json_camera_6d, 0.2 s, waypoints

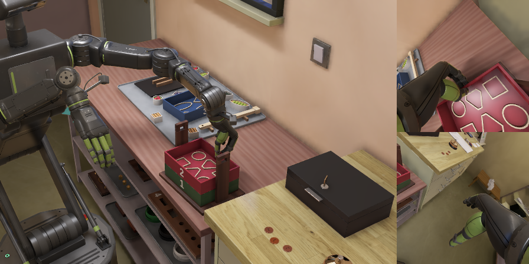R -279 57 1468, -1 84 54, 65 41 -64, 96, tips 15 -12 123, 21 106 124, 4 106 125, -13 107 122, -28 104 102. L 75 78 1766, -31 89 34, -78 -3 -63, 2, tips 14 -36 124, 23 -53 125, 5 -53 125, -10 -43 56, -22 -42 51. Base. Camera 1108, 0 -84 -54
{"right": {"position": [-0.279, 0.057, 1.468], "rotation": [0.759, -0.344, 0.553, 0.651, 0.411, -0.638], "gripper": 0.096, "thumb": [0.015, -0.012, 0.123], "index": [0.021, 0.106, 0.124], "middle": [0.004, 0.106, 0.125], "ring": [-0.013, 0.107, 0.122], "little": [-0.028, 0.104, 0.102]}, "left": {"position": [0.075, 0.078, 1.766], "rotation": [0.547, 0.454, -0.703, -0.779, -0.032, -0.626], "gripper": 0.002, "thumb": [0.014, -0.036, 0.124], "index": [0.023, -0.053, 0.125], "middle": [0.005, -0.053, 0.125], "ring": [-0.010, -0.043, 0.056], "little": [-0.022, -0.042, 0.051]}, "base": [0.000, 0.000, 0.000]}

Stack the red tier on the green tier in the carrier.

{"right": {"position": [-0.280, 0.057, 1.468], "rotation": [0.759, -0.345, 0.553, 0.652, 0.409, -0.639], "gripper": 0.096, "thumb": [0.015, -0.012, 0.123], "index": [0.021, 0.106, 0.124], "middle": [0.004, 0.106, 0.125], "ring": [-0.013, 0.107, 0.122], "little": [-0.028, 0.104, 0.102]}, "left": {"position": [0.075, 0.077, 1.766], "rotation": [0.548, 0.451, -0.705, -0.776, -0.040, -0.629], "gripper": 0.000, "thumb": [0.015, -0.051, 0.118], "index": [0.022, -0.047, 0.123], "middle": [0.005, -0.046, 0.122], "ring": [-0.010, -0.043, 0.056], "little": [-0.021, -0.041, 0.051]}, "base": [0.000, 0.000, 0.000]}
